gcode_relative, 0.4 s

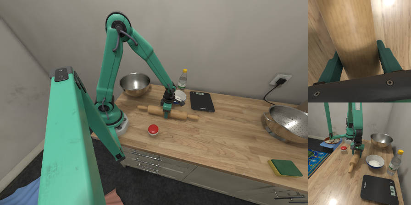R 329 -109 37, -1 0 -100, -71 -71 0, 55. Camera 22 -450 589, 37 61 -71, 86 -52 0

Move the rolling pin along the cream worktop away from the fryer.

G91 G1 X37.9 Y-82.8 Z8.4 A0.0 B0.0 C0.0 S45.1
